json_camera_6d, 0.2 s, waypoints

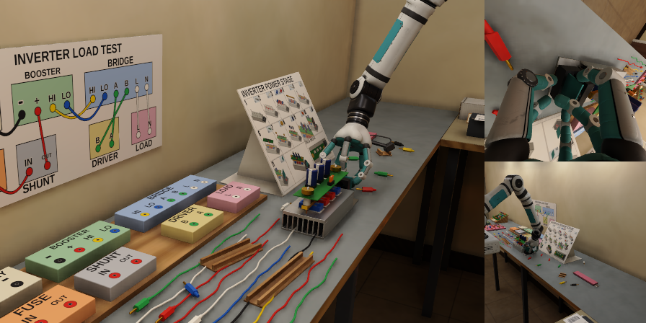R 262 43 1458, -30 92 -25, -80 -39 -46, 40, tips 0 -35 147, 41 -12 147, -6 -8 130, -23 33 147, -33 -10 146. Base. Camera 523, 5 -95 -30
{"arm": {"position": [0.262, 0.043, 1.458], "rotation": [0.521, -0.059, -0.851, -0.797, -0.389, -0.461], "gripper": 0.040, "thumb": [0.000, -0.035, 0.147], "index": [0.041, -0.012, 0.147], "middle": [-0.006, -0.008, 0.130], "ring": [-0.023, 0.033, 0.147], "little": [-0.033, -0.010, 0.146]}, "base": [0.000, 0.000, 0.000]}

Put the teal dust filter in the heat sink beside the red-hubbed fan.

{"arm": {"position": [0.262, 0.042, 1.458], "rotation": [0.521, -0.059, -0.851, -0.798, -0.389, -0.461], "gripper": 0.043, "thumb": [0.000, -0.035, 0.147], "index": [0.045, -0.014, 0.147], "middle": [-0.005, -0.008, 0.130], "ring": [-0.026, 0.036, 0.147], "little": [-0.033, -0.010, 0.146]}, "base": [0.000, 0.000, 0.000]}
